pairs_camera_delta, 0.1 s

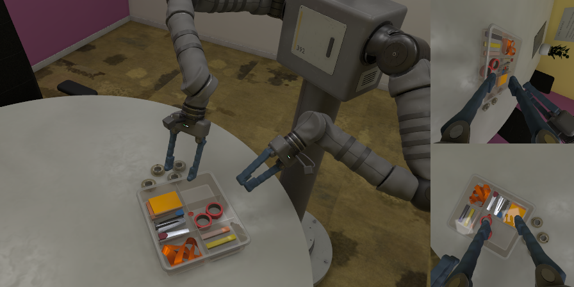R -98 74 1038, -23 91 35, -87 -35 34, 60. L 89 111 1060, -77 64 10, -49 -48 -73, 32. Camera 916, 5 -76 -65

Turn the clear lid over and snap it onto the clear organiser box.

R: position x=+6 y=-51 z=+12 rotation rx=+0.5 ry=+0.3 rz=-0.3 grip=+1 | L: position x=+0 y=+0 z=+0 rotation rx=+0.0 ry=+0.0 rz=-0.1
